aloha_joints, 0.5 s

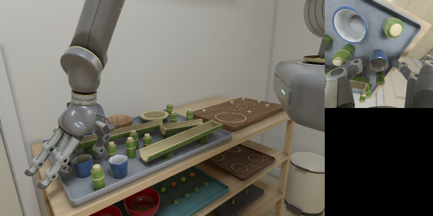R joints -12 46 -3 105 -10 19 -63, 640 83 51, 21 -2 -98, 28 96 4, 69, tips 0 -47 176, 30 123 158, 0 45 178, -30 122 159. Torso joints 844. Base. Camera 240 514 355, 33 -90 -29, -94 -33 -4
[-0.206, 0.809, -0.046, 1.837, -0.177, 0.338, -1.106, 0.45, 0.000, -0.047, 0.176, 0.030, 0.123, 0.158, 0.000, 0.045, 0.178, -0.030, 0.122, 0.159, 0.844, 0.000, 0.000, 0.000]

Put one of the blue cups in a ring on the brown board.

[-0.206, 0.807, -0.045, 1.839, -0.177, 0.337, -1.106, 0.23, 0.000, -0.037, 0.175, 0.030, 0.123, 0.158, 0.000, 0.033, 0.177, -0.030, 0.123, 0.158, 0.844, 0.000, 0.000, 0.000]
